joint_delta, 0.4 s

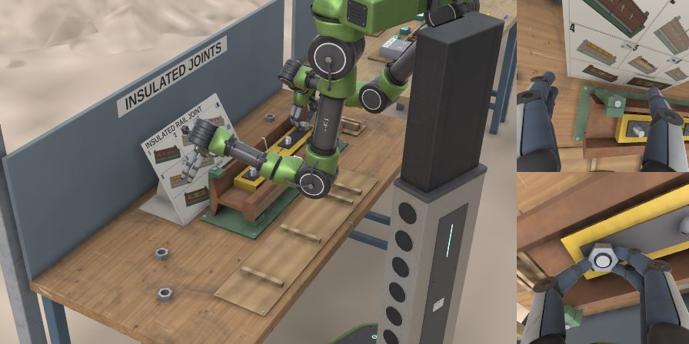R joints -13 26 66 -40 -96 -84, 625 -173 133, 2 0 -100, -7 100 0, 25, tips 0 -23 144, 12 22 146, -12 17 145. L joints 30 0 107 54 -85 85, 544 343 208, 47 -1 -88, 42 -88 23, 126, tips 0 75 145, 12 -74 146, -12 -73 147. Torso joints 768. Base. Camera -1096 1421 1415, 66 -53 -54, -63 -78 0

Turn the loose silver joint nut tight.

R499494540497458491501t500498500i500502500m500502500 L538503487475518549479t500485500i500515500m500514500 B500500500
